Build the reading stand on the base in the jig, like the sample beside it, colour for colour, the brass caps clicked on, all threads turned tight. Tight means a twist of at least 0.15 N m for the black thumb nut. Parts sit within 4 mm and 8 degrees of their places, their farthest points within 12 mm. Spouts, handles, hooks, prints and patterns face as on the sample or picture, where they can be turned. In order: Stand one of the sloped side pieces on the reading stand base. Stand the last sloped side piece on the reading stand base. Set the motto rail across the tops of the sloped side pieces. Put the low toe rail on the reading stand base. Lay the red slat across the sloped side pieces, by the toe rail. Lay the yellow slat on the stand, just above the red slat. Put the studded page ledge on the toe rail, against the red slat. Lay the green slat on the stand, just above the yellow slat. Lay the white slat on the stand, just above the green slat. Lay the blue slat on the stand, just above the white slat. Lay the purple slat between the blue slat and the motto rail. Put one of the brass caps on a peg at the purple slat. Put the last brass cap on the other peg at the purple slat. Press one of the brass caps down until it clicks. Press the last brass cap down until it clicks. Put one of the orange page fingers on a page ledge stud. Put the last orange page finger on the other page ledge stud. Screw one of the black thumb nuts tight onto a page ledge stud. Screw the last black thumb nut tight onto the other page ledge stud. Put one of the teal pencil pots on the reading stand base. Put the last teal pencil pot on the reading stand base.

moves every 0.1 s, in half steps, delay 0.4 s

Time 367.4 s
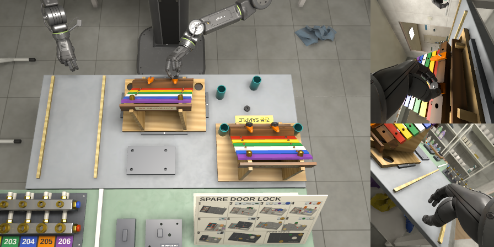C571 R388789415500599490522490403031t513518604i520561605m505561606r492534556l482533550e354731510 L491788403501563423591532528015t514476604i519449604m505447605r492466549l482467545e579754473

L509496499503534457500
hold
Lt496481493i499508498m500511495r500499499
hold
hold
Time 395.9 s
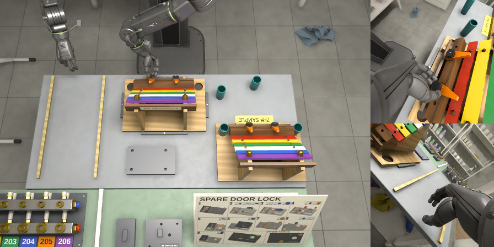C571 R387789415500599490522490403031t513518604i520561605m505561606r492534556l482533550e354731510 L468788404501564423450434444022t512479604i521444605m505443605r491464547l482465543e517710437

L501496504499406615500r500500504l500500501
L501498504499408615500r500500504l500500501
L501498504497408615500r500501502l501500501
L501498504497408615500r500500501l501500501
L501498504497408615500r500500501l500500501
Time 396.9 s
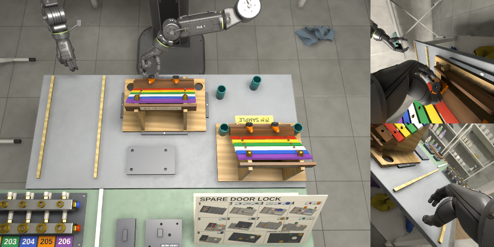C571 R387789415500599490522490403031t513518604i520561605m505561606r492534556l482533550e354731510 L467787404502565424600493496038t512486604i520435606m505436605r492466555l482467548e561753457

L511508504496404612500e335578676
L509508505497404610500e332544633
L505506504497404610500e359516567
L503504503497406608500e393494500
L501498503495412603500e423482452
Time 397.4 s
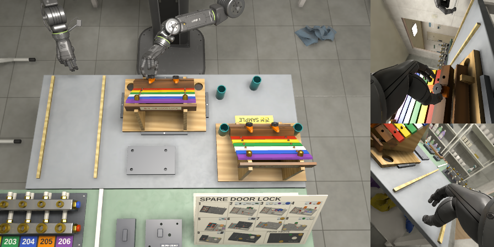C571 R387789415500599490521490403031t513518604i520561605m505561606r492534556l482533550e354731510 L467786403500565424560561552038t512486604i520435606m505436605r492466556l482467550e541780492

L501496503494426586500e444478438
L499496502495444563500e460480441
L499496504496466539500
hold
L501496504499492508500
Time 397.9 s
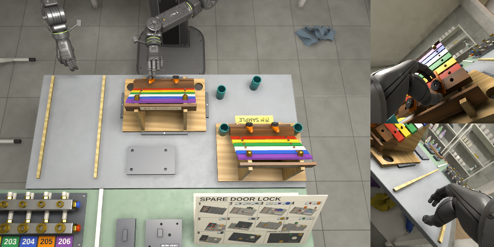C571 R387789415500599490521490403031t513518604i520561605m505561606r492534556l482533550e354731510 L468788403501565424470573562038t512486604i520435606m505436605r492466556l482467550e521781495

L501498503
hold
hold
L502500501t500498501i500503500m500502501
L502500501t500492501i500509500m500508501e503498490
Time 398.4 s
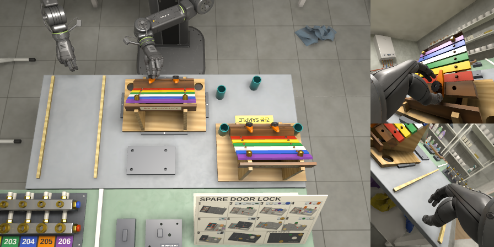C571 R387789415500599490521490403031t513518604i520561605m505561606r492534556l482533550e354731510 L468788403501564423444564552038t512486604i520435606m505436605r492466556l482467550e518779491

L501498498t500490500i500506499m500510500
Lt500495500i500506500m500506500
Lt500497500i500502500m500501500
L502498501501502498500t501496499i500502500m500501499r500500499
L502498501502510488500t501489497i500504498m500504498r500500498l501500498e522498484
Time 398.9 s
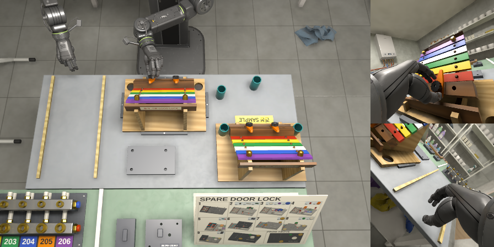C571 R387789415500599490521490403031t513518604i520561605m505561606r492534556l482533550e354731510 L468788403501564423443564552028t512482605i520441606m505441606r492466556l482467550e518779490

L502498501500522473500t502484495i499507498m500507497r500500497
L502498501501542450500t501488497i499505499m500505498e559506498
L502498501500562427500t501488497i499506499m500507498r500500498l500500498
L501500503502578408500t501487496i499507498r500500498
L501500503501588398500t501486496r500500498l500500498
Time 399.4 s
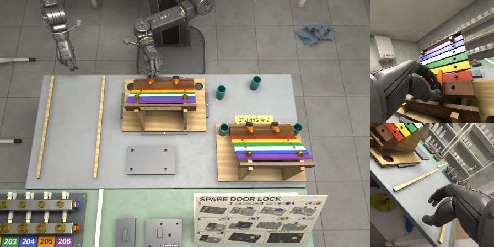C571 R387789415500599490521490403031t513518604i520561605m505561606r492534556l482533550e354731510 L468788402502564423447565554018t513476604i520445605m505445605r492466554l482467549e519779489

L501500503501592391500m500507497r500500498l501499498
L501500503500596389500r500500498e631438418
L501500503500596387500
L501500504500596387500r500499498l500500498e606380370
L501498504502596387500
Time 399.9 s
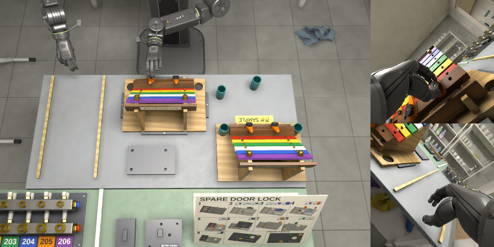C571 R387789415500599490522490403031t513518604i520561605m505561606r492534556l482533550e354731510 L468788402502565424522574563017t513476604i520447605m505447605r492466551l482466546e541778484

L501498504502596387500
L505500504505596386500
L507500504505596386500t501484495i500505499r500499499l500499499e479278361
L508500502505596386500e434262376
L510498501505594386500
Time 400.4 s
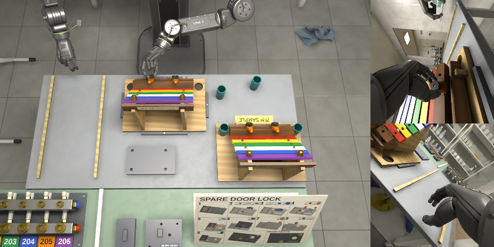C571 R387789415500599490521490403031t513518604i520561605m505561606r492534556l482533550e354731510 L467788403502563423590533529017t513477604i519447605m505447604r492466548l482466543e558762466

Re501502498 L511496497503592385500e370294434
L513494493501590385500e376370461
L510494495503592385500e390444482
L507496498505594384500e387484492
L503498503507594385500e385514499
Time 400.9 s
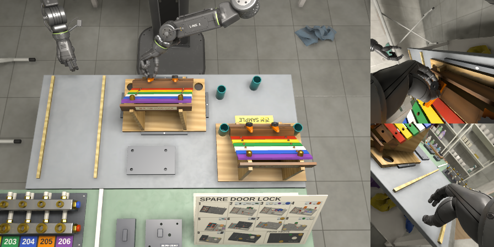C571 R387789415500599490521490403031t513518604i520561605m505561606r492534556l482533550e354731510 L467789403500563422580454463017t512477604i520447605m505447604r492465547l482465542e549714438

L501498503507594385500e391540505
L499498504506590389500
L499498504504586394500e376506520
L499496504502570413500e383478524
L501496503502554434500e402470524
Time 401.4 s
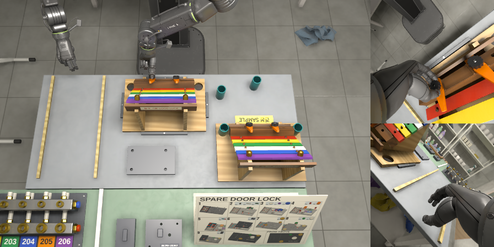C571 R387789415500599490521490403031t513518604i520561605m505561606r492534556l482533550e354731510 L468788402501563422495422437017t512476604i521447605m505446604r492465547l482465542e528709435

L501496503500532460500
hold
L502498501499506491500
hold
hold
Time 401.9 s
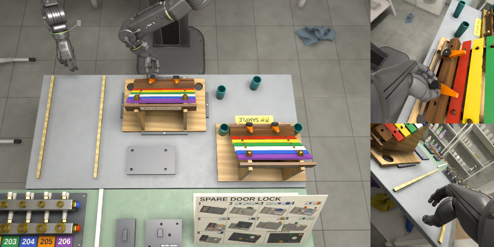C571 R387789415500599490522490403031t513518604i520561605m505561606r492534556l482533550e354731510 L468788402501564423433444452017t513476604i521446605m506446604r492465547l482465542e511708438

hold
L501498503t501489497i499505498m499505498
L503496505499500502500t500496499i499502499m500502499
L502496507500490513500t500501500i500499500m500499500
L502496507500478527500t500501500i500499500e542516488
L502496507500458552500t500502500i500498500m500498500e580542479
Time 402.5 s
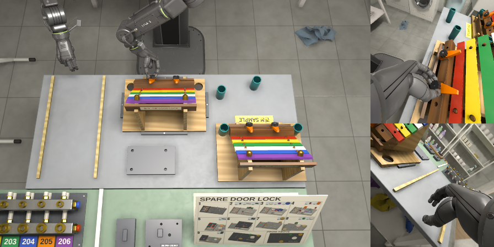C571 R387789415500599490521490403031t513518604i520561605m505561606r492534556l482533550e354731510 L468788402502564423427448455017t513476604i521446605m505446605r492465547l482465542e507707439

L503498505499438575500t500502500i500498500m500498500e612556479
L505498504498422594500t500506500i500494500m500494500r500500501l500501501e623540482
L506496502497412604500t500507500i500492500m500493500r500500503l500501503
L503496503497408610500r500501503l500501505
L501496504498408613500r500501506l500501504
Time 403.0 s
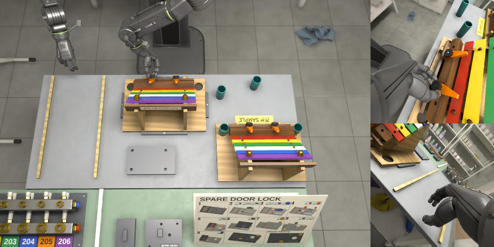C571 R387789415501599490522490403031t513518604i520561605m505561606r492534556l482533550e354731510 L468788403501564423444437446022t512478604i520444605m505444605r492465547l482465542e512708438

L501496504499408615500r500501504l500500502
L501496504499408615500m500499500r500501504l500500501
L503496505499408615500l501501503
L501498504499408615500
L501498504497408615500
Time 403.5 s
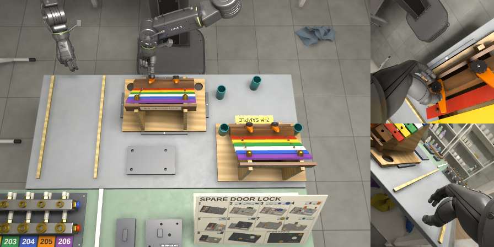C571 R387789415501599490522490403031t513518604i520561605m505561606r492534556l482533550e354731510 L468788403502563423540428443037t512485604i520436605m505436605r492466553l482467547e543719437

L501498504497408615500
L503498503495406616500
L506498502495406616500
L508498502495404614500e429676691
L510500501496404612500e390650696
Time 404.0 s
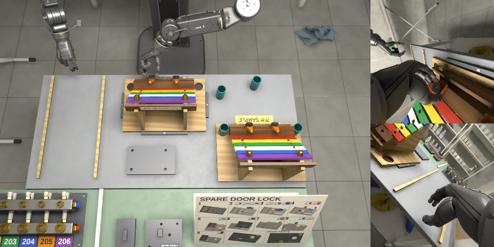C571 R387789415500599490522490403031t513518604i520561605m505561606r492534556l482533550e354731510 L467787404502565424599486490037t512486604i520436605m505436605r492467555l483468550e560745452

L512504502496404612500e359616688
L512506502496402612500e335580670
L510508503496402612500e332544632
L505506504497404610500e359516567
L503502503497408608500e395494500
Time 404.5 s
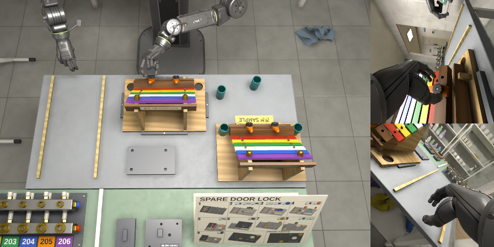C571 R387789415500599490521490403031t513518604i520561605m505561606r492534556l482533550e354731510 L467786403500565424568556548037t512486604i520436605m505436605r492467555l483468550e547777486

L501498503495412603500e425484453
L501496503494426586500e447480437
L499496502495444563500e460480441
L499496504496466539500
L499496504498482520500
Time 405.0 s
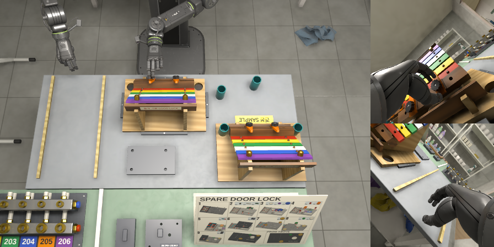C571 R387789415500599490521490403031t513518604i520561605m505561606r492534556l482533550e354731510 L468788403501566425487575565037t512486604i520436605m505436605r492467555l483468550e526782500

hold
L501498503
hold
hold
L502500501t501495500i499505500m500505500e503498490
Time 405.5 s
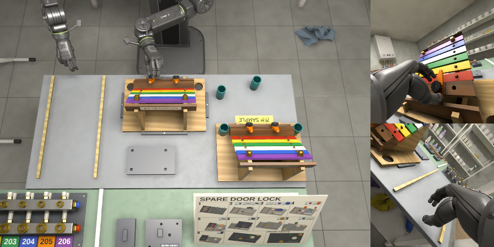C571 R387789415500599490521490403031t513518604i520561605m505561606r492534556l482533550e354731510 L468788403501564423444564552037t512486604i520436605m505436605r492467555l483468550e518779491

L503500499t501490500i499511500m500510500e505496485
Lt501496500i499501500m500501500
L503496499t500501500i500500501m500501500
Lt500502500i500504500m500504500
L500496500501502498500t500495499i500504499m500503499l500500499
L499498502502510488500t501488498i500506499m500505499r500500498l500500498e520498483
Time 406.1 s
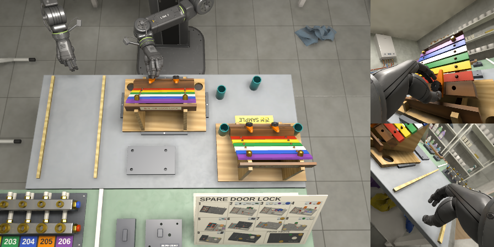C571 R387789415500599490521490403031t513518604i520561605m505561606r492534556l482533550e354731510 L468788403501564423443564552025t513479604i520443605m505442605r492467555l483468550e518779490

L499500502500522473500t501482496i499506498m500506498r500500497
L502500501501542450500t501485496l501500498e559506498
L504500501500562427500i499508498m500507498r500500497l501500498
L501500503502578408500
L501500503502588396500r500500498l500500498
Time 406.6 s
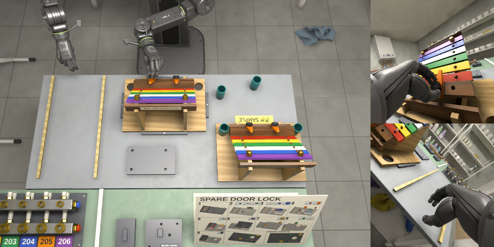C571 R387789415500599490521490403031t513518604i520561605m505561606r492534556l482533550e354731510 L468788402501564423447565554019t513477604i520445605m505445604r492467554l482467549e519779489

L501500503501592391500t500486496r500500498l500500498
L501500503500594389500e631438418
L501498503500596389500r499499498l500499498
L501498503500596387500
L501498503502598387500e583350356
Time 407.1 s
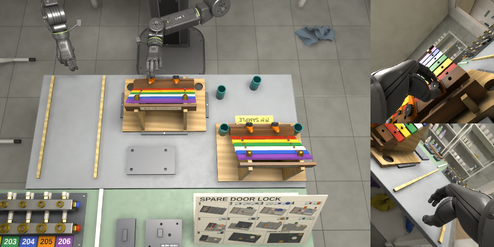C571 R387789415500599490522490403031t513518604i520561605m505561606r492534556l482533550e354731510 L468788402502565424513575564017t513476604i520446605m505446604r492467551l483467546e536779486

L503500503502598387500
L505500504505596386500
L508500502505594386500i499505498r500499499l500499499
L508500502505594386500e434262376
Re502508501 L510498503505594386500
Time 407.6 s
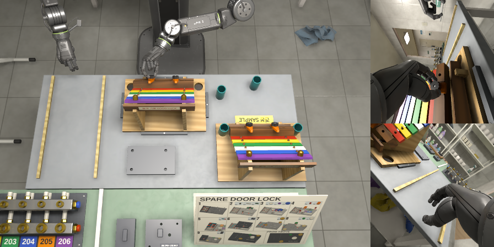C571 R388789415500599490522490403031t513518604i520561605m505561606r492534556l482533550e354731510 L467788403502563423590533529017t513477604i520447605m505447604r492466548l482466544e558762466

Re502506501 L511496497503592385500e368292433
L513494493501590385500t502483495i500504499m499504498r500499499e371362463
L510494495503592385500e388442481
L506496500505594384500t502486496i499506499m500506498e393494493
L503498503507596385500e391520499
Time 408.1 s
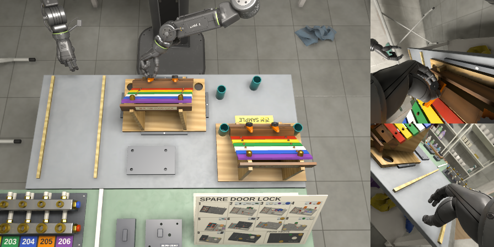C571 R387789415500599490521490403031t513518604i520561605m505561606r492534556l482533550e354732510 L467789403500563423580454463017t512477604i519447604m505447604r492465548l482465543e549714437

L501498504507594385500e391542505
L501498504506592389500
L501498504504586394500e381506519
L501498503502570413500e381480523
L499496502500552433500e404474524
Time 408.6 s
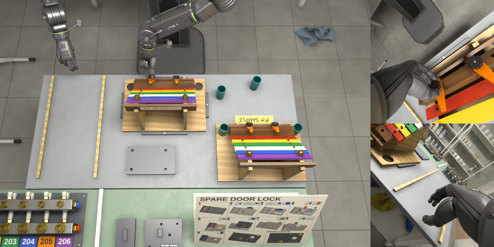C571 R387789415500599490521490403031t513518604i520561605m505561606r492534556l482533550e354732510 L468788402501563422505422437017t514475604i520446605m505446604r492465547l482465543e532707435

L502496501500532460500t499485495m500504498r500499500
L502498501500516479500
L502498501
hold
hold
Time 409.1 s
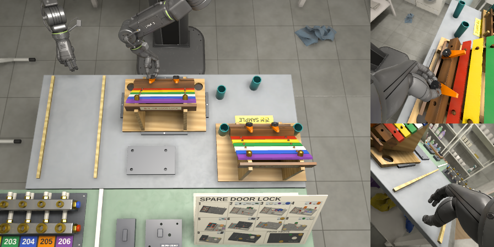C571 R387789415500599490521490403031t513518604i520561605m505561606r492534556l482533550e354732510 L468788402501564423431445453017t514476604i519446605m505446604r492464547l482465543e509707439

hold
L503498505t500493498i500504499m500503499
L503498505499498502500t500501500i500501500m500501500
L502496507500490513500i500499500m500499500
L502496507500478527500t500501500i500498500m500498500e537514489
L500496506498458552500t500501500i500497500m500497500e581538482
L503498505497438575500t500502500i499497500m500497500e607552479
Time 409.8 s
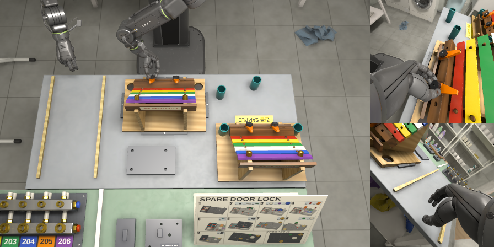C571 R387789415500599490521490403031t513518604i520561605m505561606r492534556l482533550e354732510 L468788402502564423427448455018t513476604i520446605m505446604r492464547l482465543e508707439

L505498504498422594500t500508500i500492500m500493500r500502502l500500502e625536483
L506496502497414604500r500503503l500501503
L503496503499410611500m500495501r500501505l500501505
L501496504498408613500r500500504l500501504
L501496504499406615500r500500502
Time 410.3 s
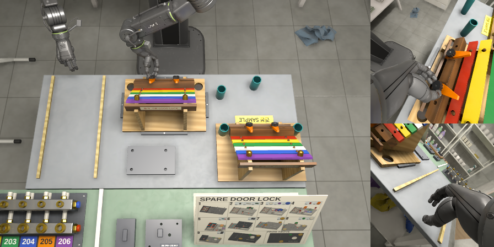C571 R387789415501599490522490403031t513518604i520561605m505561606r492534556l482533550e354732510 L468788404501564423450434444024t513479604i520443605m505442605r492464547l482465543e517711437

L501496504499406615500r500500502
L503496505499408615500l500500501
L501498504499408615500r500500502
L501498504497408615500
L501498503497408615500r500500502l501500501
